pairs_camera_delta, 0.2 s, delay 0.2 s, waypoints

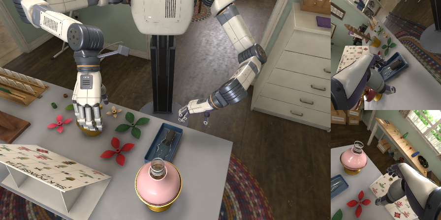R -197 12 602, 2 64 77, -1 77 -64, 89, tips 15 -5 124, 21 99 125, 4 98 125, -12 99 122, -28 99 105. L 120 46 812, -9 77 63, 92 31 -24, 78, tips 15 0 124, 21 -94 126, 4 -93 125, -12 -94 122, -27 -91 108. Base. Camera 829, 1 -64 -77

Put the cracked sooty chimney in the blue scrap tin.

R: position x=+0 y=+1 z=+0 rotation rx=+0.0 ry=-0.3 rz=-0.2 grip=+1 index index_x=+0 index_y=+0 index_z=+0 middle middle_x=+0 middle_y=+0 middle_z=-1 ring ring_x=+0 ring_y=+0 ring_z=+0 little little_x=+0 little_y=+0 little_z=+0 | L: position x=+5 y=+0 z=-3 rotation rx=+0.2 ry=+0.2 rz=-0.1 grip=-1 thumb thumb_x=+0 thumb_y=+0 thumb_z=+0 index index_x=+0 index_y=+0 index_z=+0 middle middle_x=+0 middle_y=+0 middle_z=+0 ring ring_x=+0 ring_y=+0 ring_z=+0 little little_x=-1 little_y=-4 little_z=-2 | base forward=+0 left=+0 turn_left=+0.0
